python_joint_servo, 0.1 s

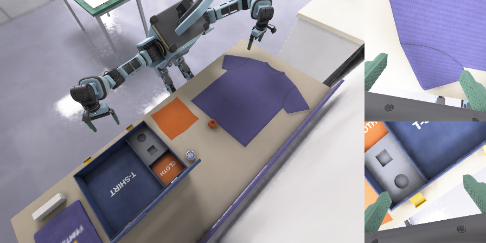R joints 157 77 -72 51 63 -114 -12, 394 -763 1095, 29 -13 -95, -39 -92 1, 110. L joints 154 59 -100 99 108 -103 41, 499 351 998, 0 0 -100, 0 -100 0, 110. Torso joints 303. Base. Camera 961 -678 1850, -37 25 -89, 66 75 -6
right.servo_j([2.735, 1.350, -1.258, 0.887, 1.101, -1.988, -0.217])
right.gripper.move(0.110)
left.servo_j([2.680, 1.031, -1.752, 1.727, 1.877, -1.793, 0.707])
left.gripper.move(0.110)
torso.move(0.303)
base.move(0.000, 0.000, 0.000)

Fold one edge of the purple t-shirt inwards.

right.servo_j([2.734, 1.349, -1.258, 0.881, 1.100, -1.986, -0.221])
left.servo_j([2.680, 1.028, -1.752, 1.726, 1.878, -1.794, 0.709])
base.move(-0.005, 0.022, 0.009)
